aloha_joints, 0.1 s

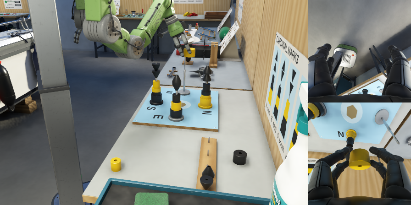R joints -33 -4 49 82 97 147 77, 508 -26 282, 38 -19 -91, 43 90 -1, 45, tips 19 -30 147, 18 30 146, -18 32 147, -18 -32 147. L joints 81 -11 78 48 116 152 -132, 146 623 257, 0 0 -100, 97 23 0, 126, tips 18 74 147, 18 -74 147, -18 -74 147, -18 74 147. Torso joints 807. Base. Camera -147 -1217 598, 35 85 -40, 92 -38 -1
[1.420, -0.200, 1.366, 0.834, 2.033, 2.656, -2.297, 1.00, 0.018, 0.074, 0.147, 0.018, -0.074, 0.147, -0.018, -0.074, 0.147, -0.018, 0.074, 0.147, -0.582, -0.073, 0.861, 1.439, 1.691, 2.573, 1.349, 0.35, 0.019, -0.030, 0.147, 0.018, 0.030, 0.146, -0.018, 0.032, 0.147, -0.018, -0.032, 0.147, 0.807, 0.000, 0.000, 0.000]

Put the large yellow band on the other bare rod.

[1.420, -0.200, 1.366, 0.833, 2.033, 2.656, -2.298, 1.00, 0.018, 0.074, 0.147, 0.018, -0.074, 0.147, -0.018, -0.074, 0.147, -0.018, 0.074, 0.147, -0.646, 0.093, 0.731, 1.365, 1.778, 2.484, 1.440, 0.35, 0.019, -0.030, 0.146, 0.018, 0.030, 0.146, -0.018, 0.014, 0.142, -0.018, -0.014, 0.142, 0.807, 0.000, 0.000, 0.000]
